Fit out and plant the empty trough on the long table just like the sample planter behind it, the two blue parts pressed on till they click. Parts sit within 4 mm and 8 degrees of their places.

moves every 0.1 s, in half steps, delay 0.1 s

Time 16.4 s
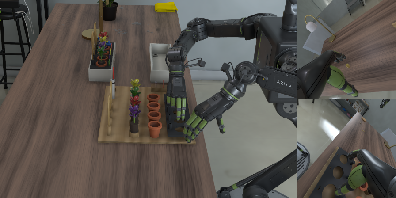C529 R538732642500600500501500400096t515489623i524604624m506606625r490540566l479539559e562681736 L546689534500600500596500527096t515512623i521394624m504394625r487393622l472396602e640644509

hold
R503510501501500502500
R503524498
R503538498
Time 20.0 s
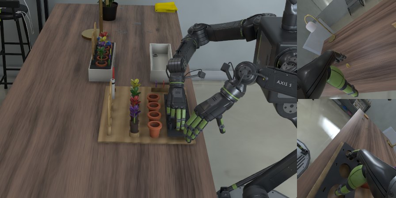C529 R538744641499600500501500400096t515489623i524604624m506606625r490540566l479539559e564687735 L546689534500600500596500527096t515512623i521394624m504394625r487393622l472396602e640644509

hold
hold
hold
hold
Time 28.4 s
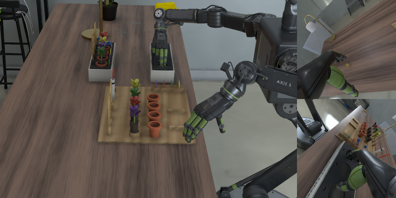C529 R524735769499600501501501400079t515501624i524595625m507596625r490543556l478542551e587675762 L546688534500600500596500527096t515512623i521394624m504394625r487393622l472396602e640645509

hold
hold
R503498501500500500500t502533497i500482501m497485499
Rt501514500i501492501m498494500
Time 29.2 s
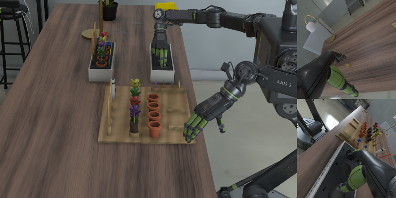C529 R524736769499600501502501400087t515497624i524599625m507599625r490543556l478542551e585675761 L546688534500600500596500527096t515512623i521394624m504394625r487393622l472396602e640645509

Rt500491499i500505500m500508500l501498505
R500498500t500495500m499502500r500497504l500499504
Rr500499505
R500492500r500499505l500500502
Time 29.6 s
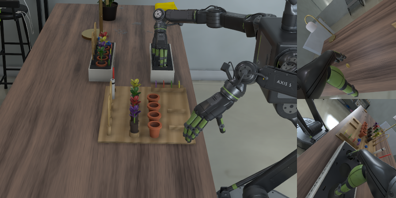C529 R524736769499600501502501400096t515489623i524604625m506605625r490540561l478540556e585675761 L546688534500600500596500527096t515512623i521394624m504394625r487393622l472396602e640645509

R502484499m500499500
R502478499
R502474499r500500502l500500502
R500476500r500500501
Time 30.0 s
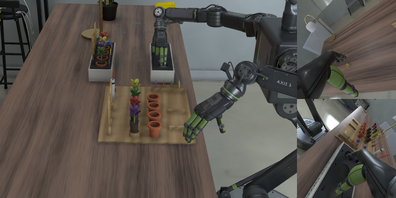C529 R524733769499600502502502400096t516489623i524604625m506604625r490540565l478540557e586674762 L546688534500600500596500527096t515512623i521394624m504394625r487393622l472396602e640645509

R500482500l501500501
Rl501500501
R502496499
Rl500499501
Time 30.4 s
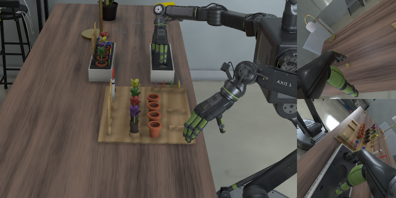C529 R524730769499600502502502400096t516489623i524604625m506604625r490540566l479540559e586673762 L546688534500600500596500527096t515512623i521394624m504394625r487393622l472396602e640645509

hold
Rt499505501i500497500m500497500
R500490500t499514501i500488500m500488500e500490500
R502480499i500488500
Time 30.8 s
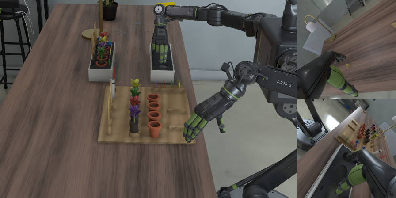C529 R524729769499600501502501400089t515495625i523598626m506600625r490540566l478539560e586672763 L546688534500600500596500527096t515512623i521394624m504394625r487393622l472396602e640645509

R501478497500512500500i500489500m500488500
R500482493500524500500t500501499i500495500m500495500
R499486484500532500500i500499500m501500500
R498488475500534500500t501507500i500497500m500497500l501500499
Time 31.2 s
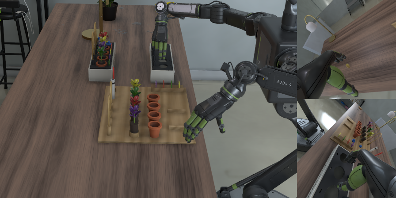C529 R524726768499600502490502400071t515503624i523588625m506589625r490540566l478539560e590671765 L546688534500600500596500527096t515512623i521394624m504394625r487393622l472396602e640645509

R497490463498536501500t500502500i500499500m500498500l501500500
R496492455498536501500t500508500i500495500m500495499l501500499
R495494443500534500500t500499500i500501500m500500499l500500501
R493496432500534500500m500501500
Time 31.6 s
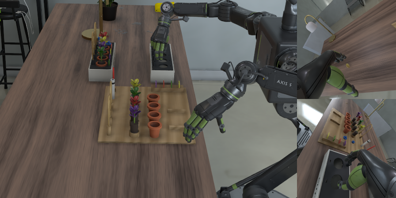C529 R523724760500600502464501407062t515509625i523585625m506586625r490540566l479539559e600670769 L546688534500600500596500527096t515512623i521394624m504394625r487393622l472396602e640645509

R494500434498534501500
R496500440498532501500
R495500446500534500500
R493502447500534500500
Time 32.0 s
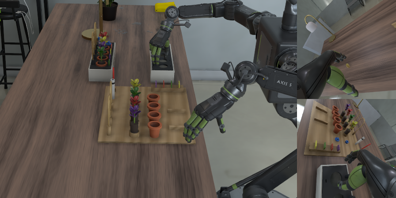C529 R521724746500600502442501418067t515506625i523588625m506588625r490540566l479539560e606668772 L546688534500600500596500527096t515512623i521394624m504394625r487393622l472396602e640645509

R494502448498536501500
R496500447498536501500
R496500447500536500500
R494500448500534500500e492494498
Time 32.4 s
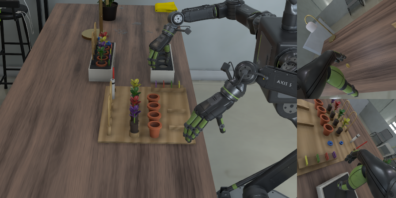C529 R520725733500600502421501439067t515506625i523588625m506588625r490540566l479539560e608668772 L547688534500600500596500527096t515512623i521394624m504394625r487393622l472396602e640645509

R494502448500534500500
R493500447498536501500
R494502448498536501500
R494500448500536500500
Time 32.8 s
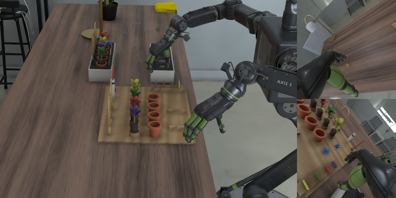C529 R518725723500600501409500458067t515506625i523588625m506588625r490540566l479539560e606667771 L546688534500600500596500527096t515512623i521394624m504394625r487393622l472396602e640644509

R494500448500536500500
R493500447500536500500
R494502448500536500500
R494502448498536501500
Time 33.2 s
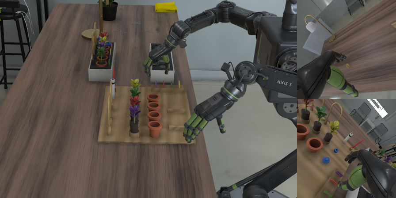C529 R517726712500600501401501483067t515506625i523588625m506588625r490540566l479539560e598670769 L546688534500600500596500527096t515512623i521394624m504394625r487393622l472396602e640644509

R494500448498536501500e445512469
R494500448500536500500
R495500446500534500500
R495502446500532500500
